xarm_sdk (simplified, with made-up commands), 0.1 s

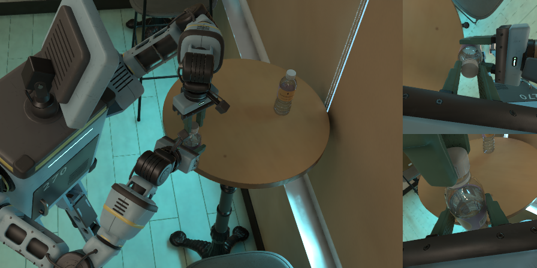R 382 222 1220, -3 90 -44, 100 3 0, 49. L 383 216 1309, 0 0 -100, -31 -95 0, 29. Camera 872 -575 2379, -33 56 -77, 82 57 6
right.set_servo_cartesian([382.2, 222.4, 1220.2, 179.6, -63.8, 92.1])
right.set_gripper_position(378)
left.set_servo_cartesian([382.9, 216.0, 1308.9, -179.8, 0.2, -18.0])
left.set_gripper_position(221)

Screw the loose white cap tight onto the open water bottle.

right.set_servo_cartesian([382.5, 222.2, 1220.8, 179.7, -63.7, 91.9])
right.set_gripper_position(364)
left.set_servo_cartesian([382.0, 215.2, 1308.7, -179.9, 0.5, -44.2])
left.set_gripper_position(199)
